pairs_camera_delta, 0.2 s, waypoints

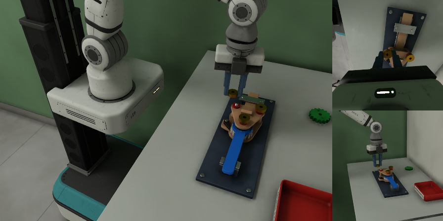R 177 -53 771, 1 76 65, 98 10 -14, 25. Base. Camera 562, -1 -76 -65

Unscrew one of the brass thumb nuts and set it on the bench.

position x=-23 y=-22 z=+30 rotation rx=+0.3 ry=+19.4 rz=+16.6 grip=-25 | base forward=+0 left=+0 turn_left=+0.0
